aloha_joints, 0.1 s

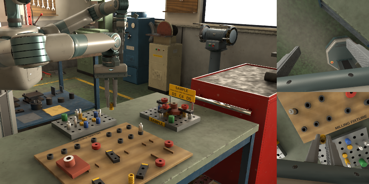R joints 107 53 -102 112 -80 88 -45, 554 -295 135, 0 -1 -100, -98 -22 0, 16. L joints 118 46 -97 105 -68 98 -121, 556 259 273, 0 0 -100, 0 -100 0, 128. Torso joints 671. Base. Camera 684 -1390 540, -2 95 -31, 100 2 1
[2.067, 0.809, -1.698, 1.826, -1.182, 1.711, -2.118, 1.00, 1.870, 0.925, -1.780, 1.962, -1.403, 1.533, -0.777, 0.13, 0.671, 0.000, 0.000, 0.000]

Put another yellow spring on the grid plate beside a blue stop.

[2.067, 0.809, -1.697, 1.826, -1.182, 1.711, -2.118, 1.00, 1.863, 0.865, -1.758, 2.091, -1.386, 1.509, -0.600, 0.07, 0.670, 0.000, 0.000, 0.000]
